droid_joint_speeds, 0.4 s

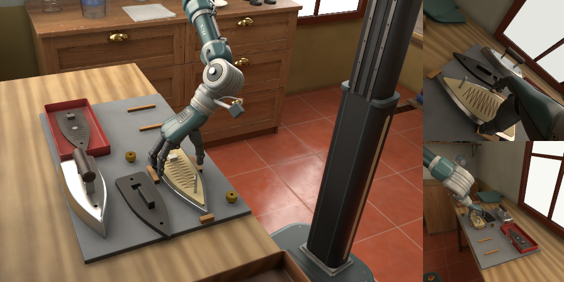R joints 49 32 -99 91 7 -64 104, 496 -68 52, 3 2 -100, 98 -18 3, 85, tips 15 -4 125, 24 97 125, 7 97 125, -10 40 66, -22 39 59. Torso joints 902. Base. Camera 946 622 669, -51 -66 -55, -81 59 5

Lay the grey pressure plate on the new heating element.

[0.23, 0.01, 0.03, 0.11, 0.25, -0.09, -0.18, 0.16, 0.001, 0.004, 0.000, 0.000, -0.004, 0.000, 0.000, -0.002, 0.000, 0.000, 0.000, 0.000, 0.000, 0.000, 0.000, -0.002, 0.000, 0.000, 0.000]
